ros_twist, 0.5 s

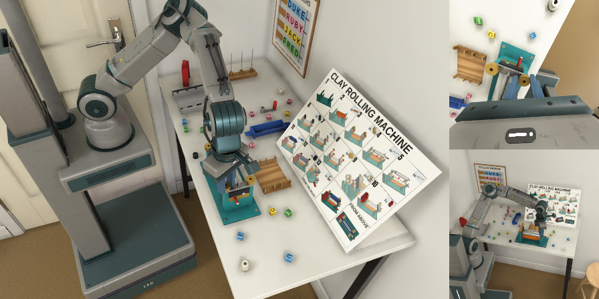R 271 -459 117, 0 1 -100, -95 -32 -1, 24. Camera 25 -932 796, 32 62 -72, 89 -46 0

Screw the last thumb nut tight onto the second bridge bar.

twist: {linear: {x: 0.000, y: 0.001, z: 0.000}, angular: {x: 0.01, y: 0.01, z: -2.04}}
gripper: {position: 0.000}
